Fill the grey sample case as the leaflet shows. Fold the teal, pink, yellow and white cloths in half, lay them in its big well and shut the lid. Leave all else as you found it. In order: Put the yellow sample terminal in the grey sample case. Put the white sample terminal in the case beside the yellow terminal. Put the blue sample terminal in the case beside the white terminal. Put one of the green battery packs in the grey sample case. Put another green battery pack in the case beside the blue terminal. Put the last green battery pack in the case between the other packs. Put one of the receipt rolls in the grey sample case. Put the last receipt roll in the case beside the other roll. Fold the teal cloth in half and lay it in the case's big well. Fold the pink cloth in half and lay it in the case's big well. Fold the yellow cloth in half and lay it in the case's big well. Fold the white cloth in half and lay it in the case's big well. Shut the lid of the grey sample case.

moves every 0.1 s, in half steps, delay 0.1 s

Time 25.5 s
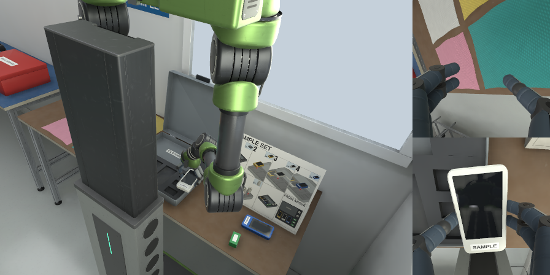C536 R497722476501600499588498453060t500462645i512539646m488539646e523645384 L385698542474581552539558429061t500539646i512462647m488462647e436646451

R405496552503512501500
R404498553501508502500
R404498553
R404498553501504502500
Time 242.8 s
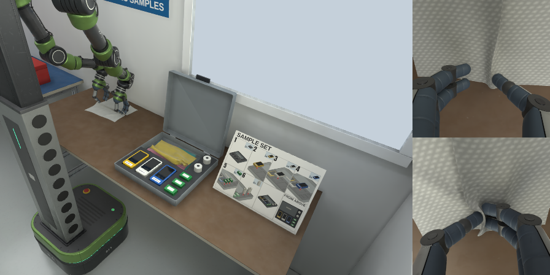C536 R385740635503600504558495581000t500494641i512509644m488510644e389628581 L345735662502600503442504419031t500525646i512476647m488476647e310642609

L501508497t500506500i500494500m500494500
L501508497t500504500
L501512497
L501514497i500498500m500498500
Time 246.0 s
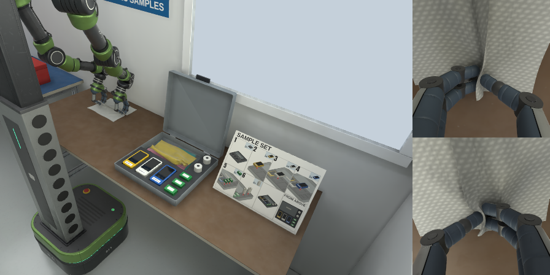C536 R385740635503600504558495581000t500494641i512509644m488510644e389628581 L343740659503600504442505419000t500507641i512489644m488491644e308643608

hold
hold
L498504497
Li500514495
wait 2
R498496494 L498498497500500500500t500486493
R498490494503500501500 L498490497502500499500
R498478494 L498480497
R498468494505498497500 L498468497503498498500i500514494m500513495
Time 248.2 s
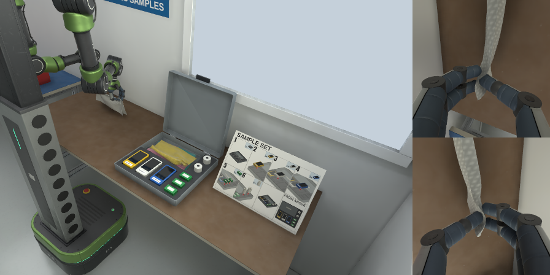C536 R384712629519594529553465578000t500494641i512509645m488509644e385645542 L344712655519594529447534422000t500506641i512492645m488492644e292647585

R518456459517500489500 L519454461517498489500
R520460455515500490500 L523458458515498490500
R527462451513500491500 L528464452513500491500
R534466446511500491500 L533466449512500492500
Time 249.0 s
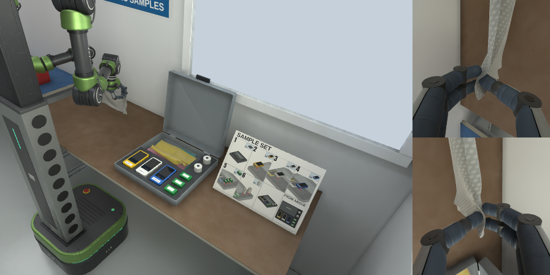C536 R394699613528586542548449571000t500494641i512509645m488509644e385646517 L354699640528586543452551429000t500506641i512492645m488492644e280645575

R550484445 L550484445
R553486445 L553484445502502499500
R553488445 L554488447502500499500
R554490447 L555490449
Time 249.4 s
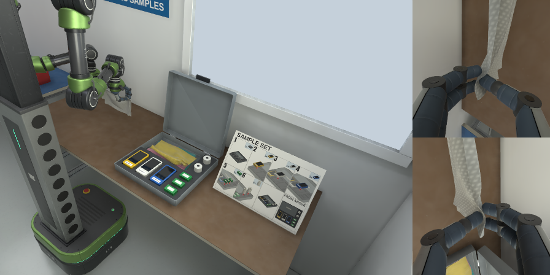C536 R403696604529585544548447570000t500494641i512509645m488509644e383645507 L363696631529585544452552430000t500506641i512492645m488492644e279645578

R549492455 L549492455
R544494461 L541492460
R533494470 L533494470
R523496477501502497500 L524496479
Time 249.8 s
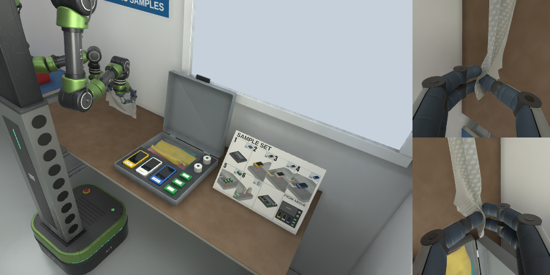C536 R412695596529585544548448571000t500494641i512509645m488509644e378644502 L372695623529585544453553430000t500506641i512492645m488492644e282646582

R514498488 L513498487
hold
L501500497
hold
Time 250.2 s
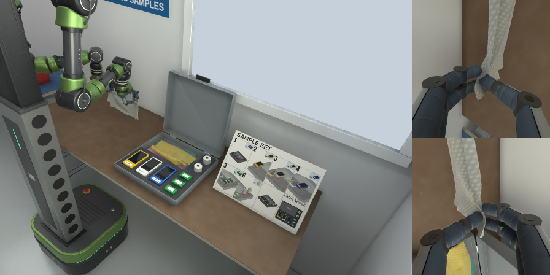C536 R414695594530585544548447570000t500494641i512509645m488509644e376643501 L374695621529585544453553430000t500506641i512492645m488492644e284646583

hold
B500497500
B500488500
B500474500
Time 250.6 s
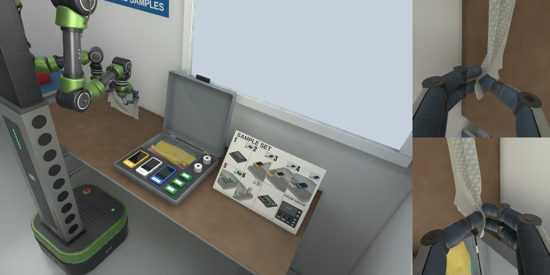C536 R415695594530585544548447570000t500494641i512509645m488509644e377643501 L375695621529585544453553429000t500506641i512492645m488492644e285646583

B500460500
B500451499
B500446499
B500447499
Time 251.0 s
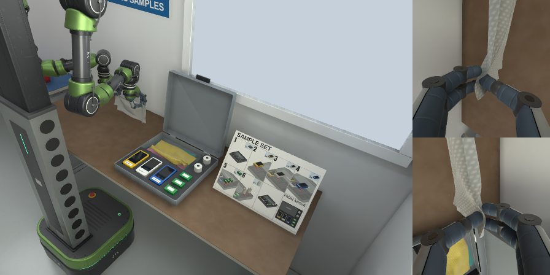C536 R429695584530585544548447570000t500494641i512509645m488509644e389643492 L390695611530585544452553430000t500506641i512492645m488492644e297646575

R496498501500498500500 B500454500
B500465500
B500478500
hold
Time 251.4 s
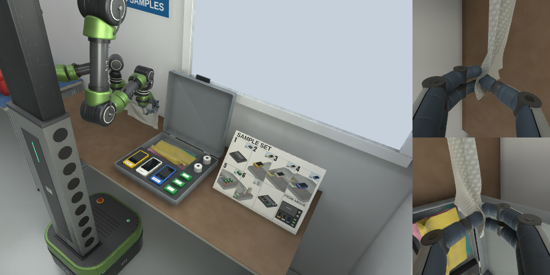C536 R446695573529585544548447570000t500494641i512509645m488509644e406643481 L406695600529585544452553430000t500506641i512492645m488492644e314646564

hold
hold
hold
hold
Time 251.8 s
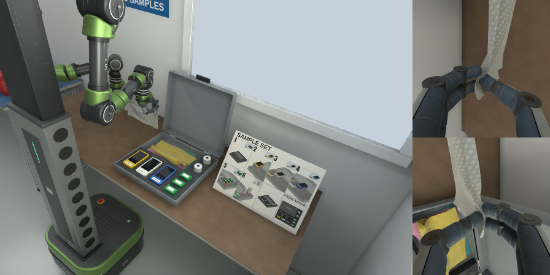C536 R444695574530585544547447570000t500494641i512509645m488509644e407643480 L404695601530585544453553430000t500506641i512492645m488492644e315646562

hold
hold
hold
hold
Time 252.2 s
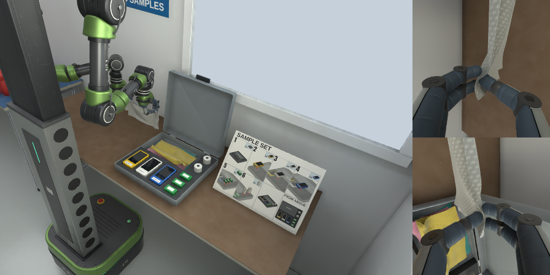C536 R446695573530585544548447570000t500494641i512509645m488509644e407643480 L406695600529585544452553430000t500506641i512492645m488492644e315646563

R507498493 L509498492
R524496482 L524498482
R546496469 L546496469
R561496459 L560496460
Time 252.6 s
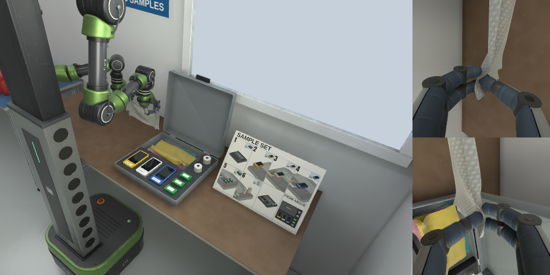C536 R448694572530585544547447570000t500494641i512509645m488509644e406643480 L408695598529585544452553430000t500506641i512492645m488492644e317646563

R570496453 L570494453
R571496452 L571494452
R572494454 L572494454
R572494454 L572494454
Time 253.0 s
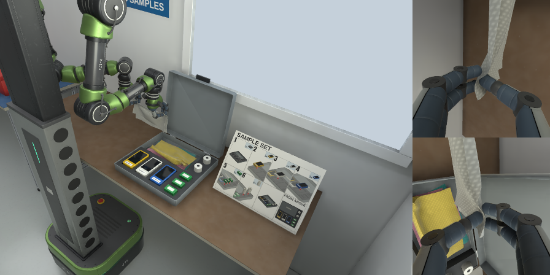C536 R460694564529585544548447570000t500494641i512509645m488509644e401643482 L420694591529585544452553430000t500506641i512492645m488492644e326647565

R574496455 L574496455
R574496455 L574496455
R575496457 L575496457
R575496457 L573496458
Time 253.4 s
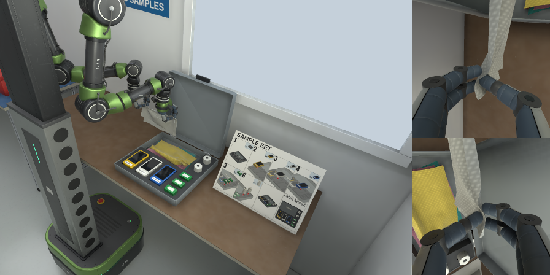C536 R473693556529585544547447570000t500494641i512509645m488509644e398644488 L433693583529585544452553430000t500506641i512492645m488492644e338646566

R576498459 L576496459
R576498459 L576498459
R577498457 L577498457
R577498460 L577498460
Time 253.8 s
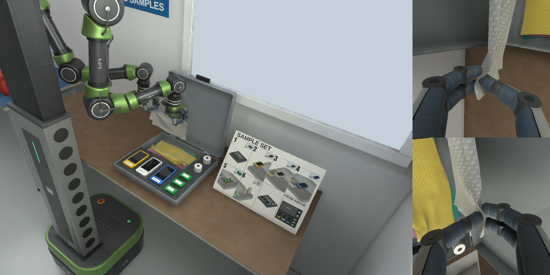C536 R486693549529585544547447570000t500494641i512509645m488509644e402645496 L447693576529585544452553430000t500506641i512492645m488492644e351643565

R577498467 L576498466
R575498476 L574498477
R568500493 L566500494
R556504508 L556504508
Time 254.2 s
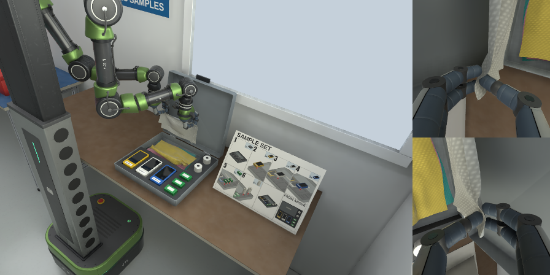C536 R500693544529585544547447570000t500494641i512509645m488509644e410647501 L460693571529585544452553430000t500506641i512492645m488492644e365638563

R539508519 L538508518
R525510519 L524510518
R511506512 L511508512
hold
